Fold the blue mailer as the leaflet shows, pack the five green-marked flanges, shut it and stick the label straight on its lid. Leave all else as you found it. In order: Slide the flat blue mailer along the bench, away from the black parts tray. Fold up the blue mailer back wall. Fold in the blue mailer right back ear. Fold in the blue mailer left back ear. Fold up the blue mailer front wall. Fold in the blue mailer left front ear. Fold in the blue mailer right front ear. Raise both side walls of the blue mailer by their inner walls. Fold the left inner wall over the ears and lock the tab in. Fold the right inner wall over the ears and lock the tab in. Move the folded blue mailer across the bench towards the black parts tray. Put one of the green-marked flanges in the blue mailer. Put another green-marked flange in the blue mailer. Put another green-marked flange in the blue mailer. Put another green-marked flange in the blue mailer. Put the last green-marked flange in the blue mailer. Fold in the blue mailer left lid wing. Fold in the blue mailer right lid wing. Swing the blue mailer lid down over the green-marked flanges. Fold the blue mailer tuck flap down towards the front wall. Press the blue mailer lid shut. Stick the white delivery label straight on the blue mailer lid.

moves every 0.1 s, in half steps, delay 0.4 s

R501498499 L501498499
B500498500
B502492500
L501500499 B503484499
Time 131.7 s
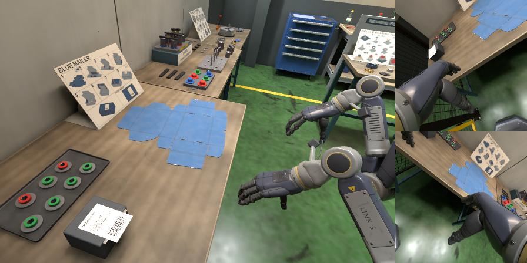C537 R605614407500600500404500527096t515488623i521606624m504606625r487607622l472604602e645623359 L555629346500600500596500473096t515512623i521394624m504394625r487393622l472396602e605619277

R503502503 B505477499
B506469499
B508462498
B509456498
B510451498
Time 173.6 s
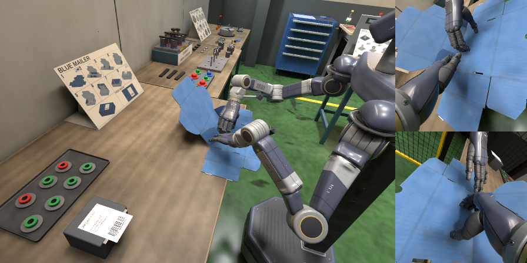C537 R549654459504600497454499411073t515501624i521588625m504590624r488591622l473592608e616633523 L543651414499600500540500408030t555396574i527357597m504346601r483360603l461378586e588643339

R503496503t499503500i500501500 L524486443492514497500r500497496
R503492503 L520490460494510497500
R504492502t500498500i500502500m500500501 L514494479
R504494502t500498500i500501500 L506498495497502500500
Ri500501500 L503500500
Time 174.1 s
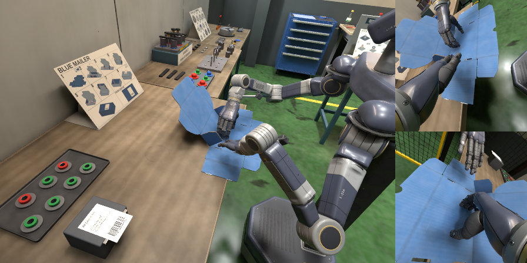C537 R549653460505600497454499411071t516504625i521589626m504591624r488591622l473592608e616633523 L548645396500600496522496402029t555396574i527357597m504347602r483360603l461378586e593639329

Lr500501500
Lr499497496
hold
L503500500
R506500500 L504500499
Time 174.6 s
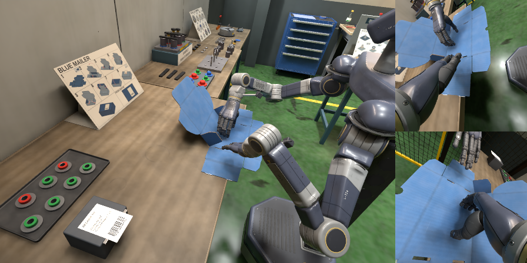C537 R549652460506600497454500411072t515503624i521591626m504591626r488591622l473592608e616632523 L550644392501600493518493402029t555396574i527357597m504347602r483358601l461378586e595637327

Lr500497496
hold
L503500500
hold
hold
R501500504 B499500501
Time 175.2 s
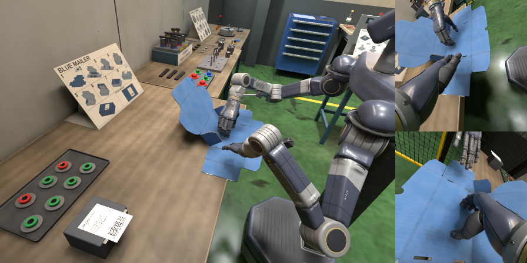C537 R549652460506600497454500411073t515503624i521591626m504591626r488591622l473592608e616632523 L550644392501600493518493402029t555396574i527357597m504347602r482358601l461378586e595637327

R498500510500502500500 B497501503
R497498514 B495501505
R495498515500504500500 B494501507
R495498521 B493501509
R492500527500504500500 B491502510
R490500531501506501500 B489502511
R489500532501506501500 B488503513
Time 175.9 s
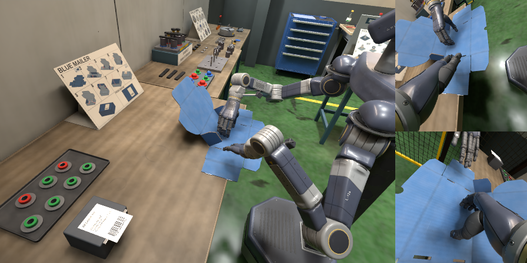C537 R549652460506600497453500412073t515503624i521591626m504591626r488591622l473592608e616632523 L552644391501600493519493402029t555396574i527357597m504347602r483358601l461378586e597637326

R489498535500506500500 B487503515
R487498539500506500500 B487503515
R484500542500506500500 B486503516
R484500545500506500500 B485503517
R486500543500506500500e505488514 B484503517
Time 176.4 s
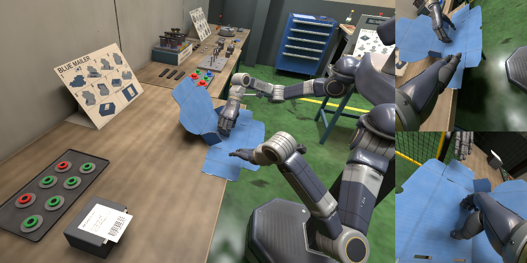C537 R549652460506600497453500412073t515503624i521591626m504591626r488591622l473592608e618632520 L558644383501600493523493403029t555396574i527357597m504347602r483358601l461378586e605637321

R487498545501508501500 B484503517
R485498546501508501500 B484503518
R484500545500506500500 B484503518
R484500545500506500500 B485503517
R486498540500508500500 B485503517
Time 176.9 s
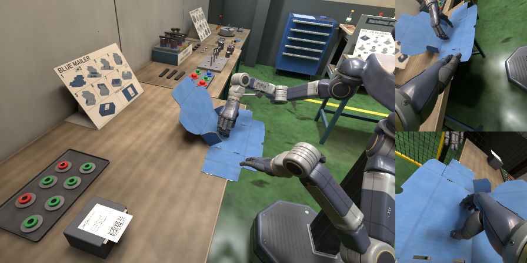C537 R549652460506600496453500412073t515503624i521591626m504591626r488591622l473592608e621630516 L568644373502600493529493404029t555396574i527357597m504347602r483358601l461378586e619637314

R487500539500506500500 B486502516
R489500538500506500500 B487502515
R487498536500506500500 B487503514
R487500533500506500500 B488503513
R490498528 B490502511
